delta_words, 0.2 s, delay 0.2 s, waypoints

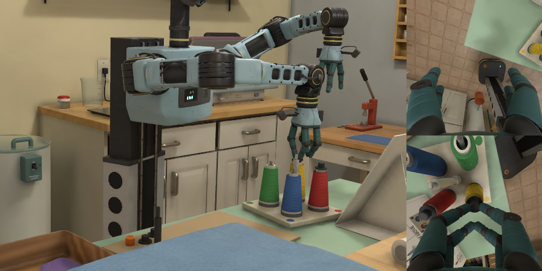R 297 370 1714, 0 100 -1, -38 1 93, 11, tips 18 -12 130, 19 15 131, -19 6 128, -19 -5 128. L 418 209 2010, 0 100 0, -49 0 -87, 112, tips 19 66 131, 19 -66 131, -19 -66 131, -19 66 131. Base. Camera 524, 1 19 98, 100 -3 0

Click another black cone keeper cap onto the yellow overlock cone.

R left 1 down 9 tipaway 0 close 11t500515493i500474487m500486492r500514492 L right 0 tipaway 0 B500501500
